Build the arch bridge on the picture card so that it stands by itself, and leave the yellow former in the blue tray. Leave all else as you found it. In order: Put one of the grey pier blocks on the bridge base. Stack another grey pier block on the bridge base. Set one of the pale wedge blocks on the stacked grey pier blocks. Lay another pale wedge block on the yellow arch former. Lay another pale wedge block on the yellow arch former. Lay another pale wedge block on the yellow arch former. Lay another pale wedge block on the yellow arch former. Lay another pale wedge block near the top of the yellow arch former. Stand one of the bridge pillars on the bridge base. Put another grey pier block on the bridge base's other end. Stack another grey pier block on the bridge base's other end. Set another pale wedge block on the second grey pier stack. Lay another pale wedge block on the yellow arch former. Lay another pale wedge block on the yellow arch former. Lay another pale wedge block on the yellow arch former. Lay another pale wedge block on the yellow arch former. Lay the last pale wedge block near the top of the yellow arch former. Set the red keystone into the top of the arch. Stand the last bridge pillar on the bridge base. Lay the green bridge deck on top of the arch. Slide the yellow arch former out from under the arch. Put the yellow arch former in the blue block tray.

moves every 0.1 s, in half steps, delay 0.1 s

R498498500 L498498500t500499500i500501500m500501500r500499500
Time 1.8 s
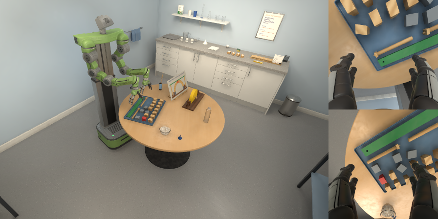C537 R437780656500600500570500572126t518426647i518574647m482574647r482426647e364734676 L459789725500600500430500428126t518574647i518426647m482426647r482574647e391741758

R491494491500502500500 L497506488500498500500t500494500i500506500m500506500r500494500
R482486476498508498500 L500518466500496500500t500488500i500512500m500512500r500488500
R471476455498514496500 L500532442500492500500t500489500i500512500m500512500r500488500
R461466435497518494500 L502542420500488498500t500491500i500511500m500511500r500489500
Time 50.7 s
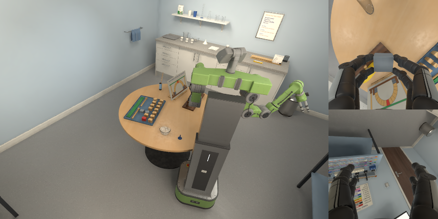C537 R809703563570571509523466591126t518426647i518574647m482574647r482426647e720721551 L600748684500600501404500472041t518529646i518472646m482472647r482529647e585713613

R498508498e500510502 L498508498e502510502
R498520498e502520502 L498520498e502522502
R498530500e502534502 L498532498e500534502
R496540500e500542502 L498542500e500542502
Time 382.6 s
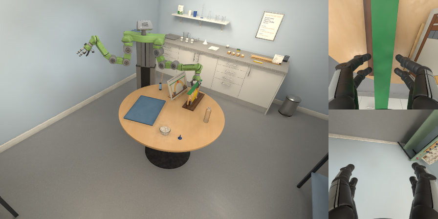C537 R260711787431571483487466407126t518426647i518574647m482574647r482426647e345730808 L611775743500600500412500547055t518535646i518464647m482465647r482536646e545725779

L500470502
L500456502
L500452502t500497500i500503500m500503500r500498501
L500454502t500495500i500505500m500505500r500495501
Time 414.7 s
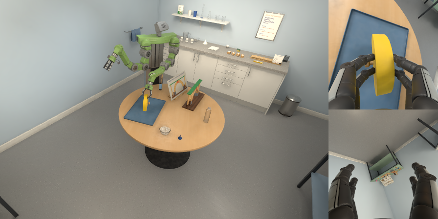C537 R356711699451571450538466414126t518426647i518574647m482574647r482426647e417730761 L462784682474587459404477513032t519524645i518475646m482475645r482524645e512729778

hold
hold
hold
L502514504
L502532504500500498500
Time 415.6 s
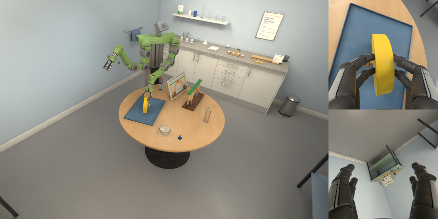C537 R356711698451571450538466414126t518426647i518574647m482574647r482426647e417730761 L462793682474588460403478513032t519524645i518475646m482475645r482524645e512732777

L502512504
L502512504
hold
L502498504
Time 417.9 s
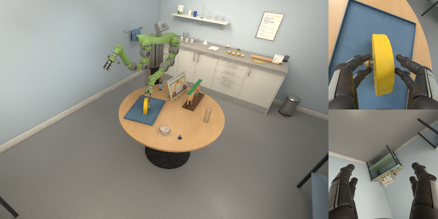C537 R356711699451571450538466414126t518426647i518574647m482574647r482426647e417730761 L462796682475588459403479513057t518537647i518464646m482464647r482537647e512733777

L502442502t500501500i500499500m500499500r500501500e500496498
L504432502t500501500i500498500m500498500r500502500
L502424502t500504500i500495500m500495500r500505500
L502424504t500513500i500487500m500487500r500513500
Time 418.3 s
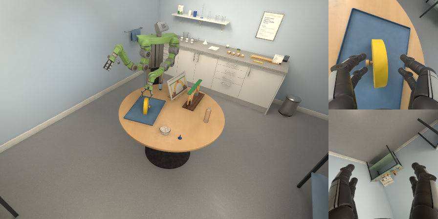C537 R356711699451571450538466414126t518426647i518574647m482574647r482426647e417730761 L462784682475588459403479513074t518545647i518455647m482455647r482545647e512731778

L500428504
L500440502
L502456502
L502476502
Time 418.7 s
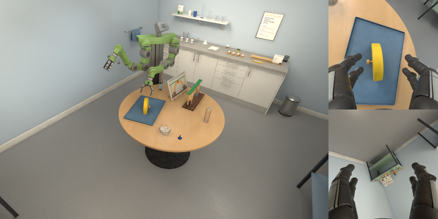C537 R356711699451571450538466414126t518426647i518574647m482574647r482426647e417730761 L462770682475588459403479513099t518558647i518443647m482443647r482557647e512725777

L502492504
hold
hold
L502498502
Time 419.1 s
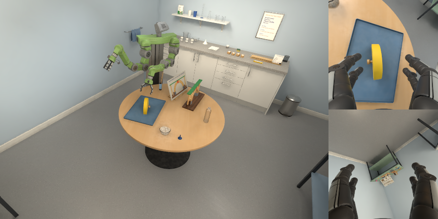C537 R356711699451571450538466414126t518426647i518574647m482574647r482426647e417730761 L462767682475588459403479513100t518558647i518442647m482442647r482558647e511723777

hold
hold
hold
hold
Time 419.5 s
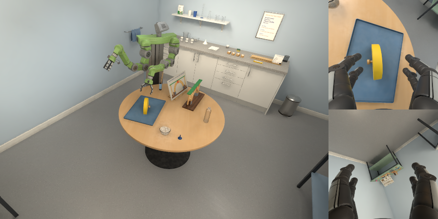C537 R356711699451571450538466414126t518426647i518574647m482574647r482426647e417730761 L462767682475588459403479513100t518558647i518442647m482442647r482558647e511723777

hold
hold
hold
hold
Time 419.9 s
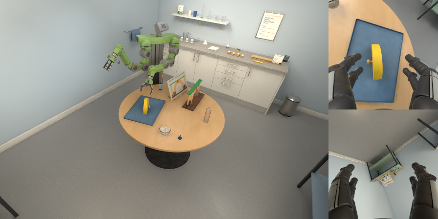C537 R356711699451571450538466414126t518426647i518574647m482574647r482426647e417730761 L462767682475588459403479513100t518558647i518442647m482442647r482558647e511723777

done
